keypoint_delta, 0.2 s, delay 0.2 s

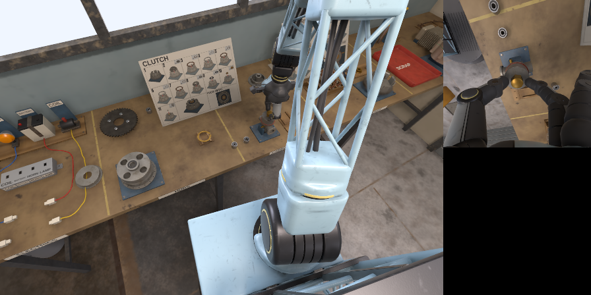R 203 696 614, 0 100 1, -13 -1 99, 32, tips 0 -29 176, 30 122 160, 0 26 178, -30 124 157. Camera 835, 0 85 53, 100 0 0

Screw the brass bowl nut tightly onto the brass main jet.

R500500500530500522470500478t500500500i500504496m500500499r500501500
